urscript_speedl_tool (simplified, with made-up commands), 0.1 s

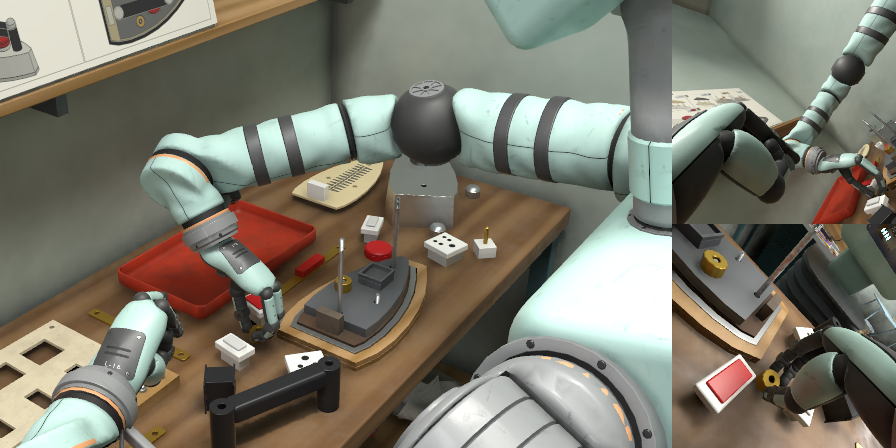R -79 628 870, 0 100 0, 78 0 -62, 11, tips 13 27 104, 21 53 106, 5 47 104. L -134 484 665, 18 53 83, -12 85 -51, 0, tips 18 -37 67, 15 -39 104, 5 -37 62. Base. Camera 650, 1 49 87, 100 -3 0

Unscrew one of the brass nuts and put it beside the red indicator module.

right: speedl(in_tool([0.002, 0.008, 0.012, 0.00, 0.00, 0.00]), a=5)
right: rq_move(255)
right: set_thumb([0.000, -0.018, 0.005])
right: set_index([0.000, 0.000, 0.000])
right: set_middle([-0.009, 0.023, 0.010])
left: speedl(in_tool([0.004, -0.001, -0.003, 0.00, 0.00, 0.00]), a=5)
left: rq_move(255)
left: set_thumb([0.000, 0.000, 0.000])
left: set_index([0.000, 0.000, 0.000])
left: set_middle([0.000, 0.000, 0.000])
set_base([0.000, 0.000, 0.00])
